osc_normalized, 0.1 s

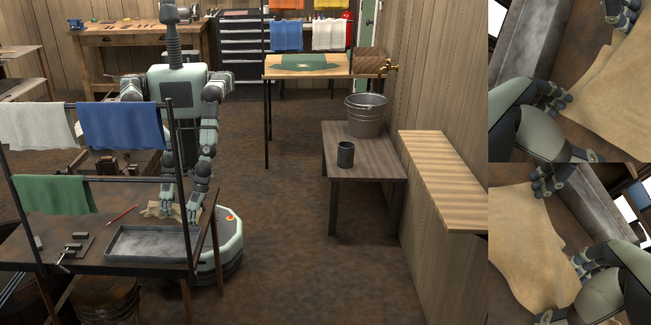R 527 -4 735, 1 0 -100, 99 -10 1, 53, tips 14 0 104, 18 66 106, 4 67 105, -10 66 102. L 590 114 743, -20 13 -97, -81 54 24, 70, tips 12 2 105, 18 -80 105, 3 -82 105, -11 -81 103. Base. Camera 1969 364 1724, -88 -3 -47, -1 100 -4

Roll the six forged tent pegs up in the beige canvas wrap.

[0.000, 0.000, 0.000, 0.000, 0.000, 0.000, 0.05, 0.000, 0.000, 0.000, 0.000, 0.000, 0.000, 0.000, 0.000, 0.000, 0.000, 0.000, 0.000, 0.000, 0.000, 0.022, 0.000, 0.000, 0.000, -0.76, 0.000, 0.000, 0.000, 0.000, 0.000, 0.000, 0.000, 0.000, 0.000, 0.000, 0.000, 0.000, 0.000, 0.000, 0.000]
